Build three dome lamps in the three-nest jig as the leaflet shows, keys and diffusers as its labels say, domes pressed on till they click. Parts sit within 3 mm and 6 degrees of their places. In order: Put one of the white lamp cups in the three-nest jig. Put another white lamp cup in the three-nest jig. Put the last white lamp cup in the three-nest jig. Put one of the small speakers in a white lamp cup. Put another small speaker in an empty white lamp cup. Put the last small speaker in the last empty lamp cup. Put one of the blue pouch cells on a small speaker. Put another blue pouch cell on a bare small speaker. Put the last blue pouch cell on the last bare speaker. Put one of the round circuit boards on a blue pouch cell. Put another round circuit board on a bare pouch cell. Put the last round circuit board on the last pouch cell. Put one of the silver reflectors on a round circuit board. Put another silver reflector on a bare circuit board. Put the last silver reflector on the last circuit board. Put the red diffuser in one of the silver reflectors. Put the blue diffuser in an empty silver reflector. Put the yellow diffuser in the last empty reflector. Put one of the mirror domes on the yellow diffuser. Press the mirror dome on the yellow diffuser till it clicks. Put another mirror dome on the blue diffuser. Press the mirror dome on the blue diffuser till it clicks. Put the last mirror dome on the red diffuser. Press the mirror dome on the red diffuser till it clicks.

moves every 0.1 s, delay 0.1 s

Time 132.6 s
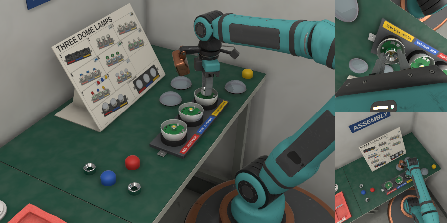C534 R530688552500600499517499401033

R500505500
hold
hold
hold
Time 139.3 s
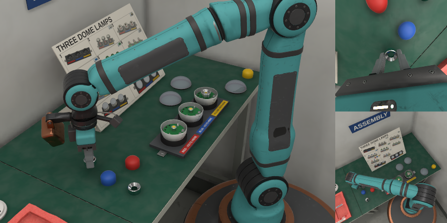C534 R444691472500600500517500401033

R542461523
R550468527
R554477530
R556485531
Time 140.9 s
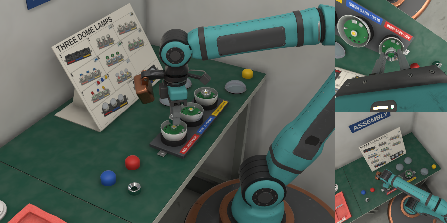C534 R502683503500600500517500402033

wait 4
R500500499
R499500499
hold
hold
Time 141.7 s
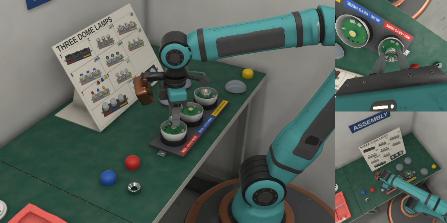C534 R502683503500600500517500402033

hold
R500506499
R500512499501500500500
R500515500
R501513500
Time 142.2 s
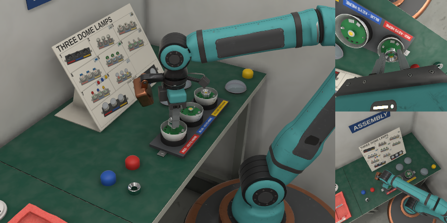C534 R502686503500600500517500402033

R501510500
R500508499
R500505499
hold
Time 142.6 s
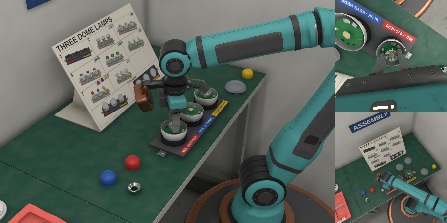C534 R502690503500600500517500402033

hold
R500499500500500500510
R500499500500500500507
hold
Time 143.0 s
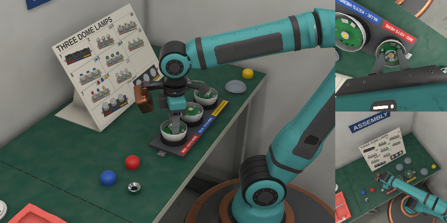C534 R502690503500600500517500402042

hold
R500498499
R500493499
R500486498
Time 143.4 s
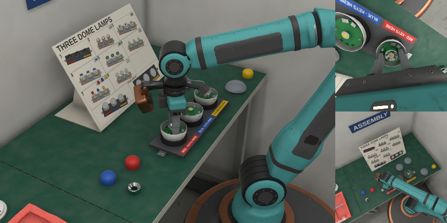C534 R502690503500600500517500402040

R497482492
R493482484
R486485471
R480488461
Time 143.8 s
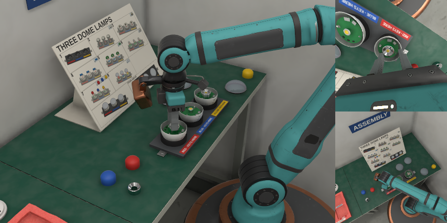C534 R500684499500600501517501402040

R475491451
R472493445
R471495441
R471497440
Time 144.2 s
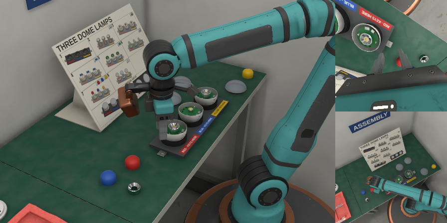C534 R490681481500600501517501402040

R471500440499501500500
R472503442
R474505446
R477507453
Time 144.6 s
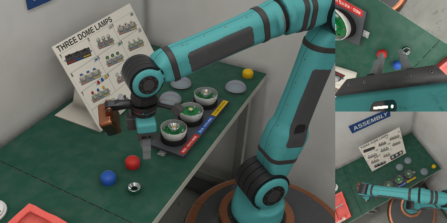C534 R480681460500600501517501401040

R483509465
R489511477
R496511488
R499510495
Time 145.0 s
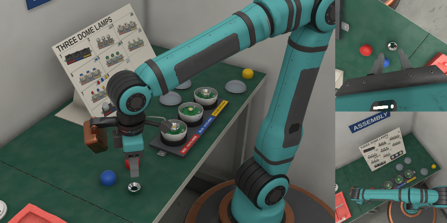C534 R474685451500600501517501401040

R501506499
hold
hold
R501499500
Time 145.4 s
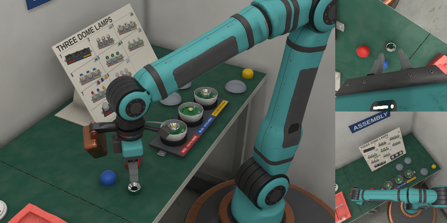C534 R474687450500600500517500401040

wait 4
R502498500
hold
hold
R502499500
hold
hold
R501507500500500500512
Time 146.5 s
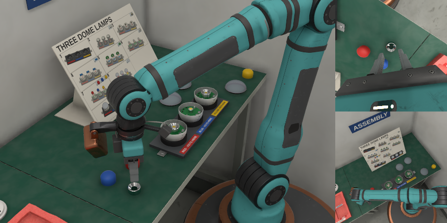C534 R475687450500600500517500401040

R501517500
R501529500
R501533500
R501529500
